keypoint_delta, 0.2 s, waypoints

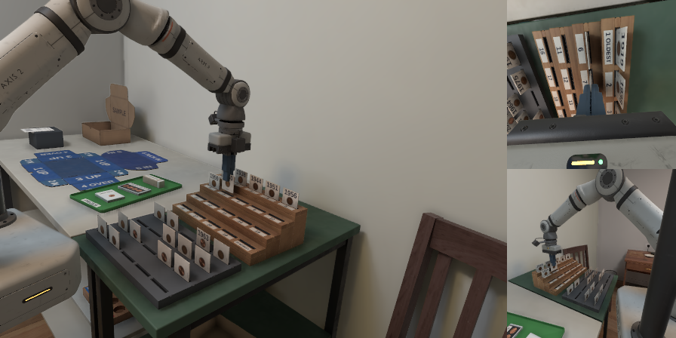R -48 294 914, 0 100 -1, 74 1 67, 0. Base. Camera 1238, 2 28 96, 100 -8 0

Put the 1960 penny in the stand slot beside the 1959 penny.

R501514499503500504496500498 B500500500
